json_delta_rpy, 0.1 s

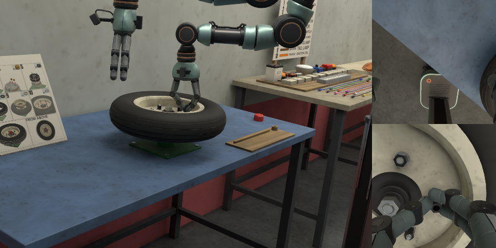R 464 -260 149, -7 2 -100, -95 30 8, 0, tips 0 -10 144, 12 2 144, -12 13 147. L 638 90 314, 0 0 -100, 0 -100 0, 126, tips 0 75 145, 12 -74 147, -12 -74 147. Base. Camera 506 1303 528, -3 -96 -27, -100 1 9

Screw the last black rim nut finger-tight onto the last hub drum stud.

{"right": {"position": {"x": -0.3, "y": 0.0, "z": -1.0}}}
